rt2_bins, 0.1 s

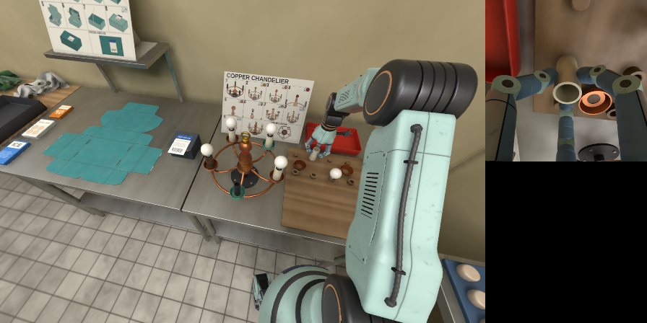R 535 -167 917, -1 0 -100, -81 59 1, 24, tips 0 -19 147, 18 11 146, -17 10 146. Base. Head -4 54. Camera 43 205 1547, 59 -4 -81, -7 -100 0

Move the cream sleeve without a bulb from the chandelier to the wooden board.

0 128 128 128 128 128 128 238 128 128 128 128 128 128 128 128 128 128 128 128 128 128
